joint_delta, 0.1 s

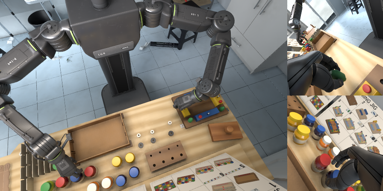R joints 79 69 -102 98 66 -32 26, 539 -329 74, 0 1 -100, 96 28 0, 34, tips 12 16 104, 20 62 105, 5 63 105, -9 34 56, -18 33 50. L joints 82 66 -104 101 121 -56 -81, 428 246 83, 2 0 -100, 17 99 1, 16, tips 13 -23 104, 20 -52 105, 5 -52 105, -8 -35 47, -18 -35 43. Torso joints 678. Base. Camera 658 -36 845, -42 14 -90, 34 94 -1

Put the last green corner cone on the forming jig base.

R502500501501501498499501t500500500i500500500m500499500r500500500l500500500 L500527475499510383311485t502478492i498511496m500510496r500501501l500500500 T498 B500500500
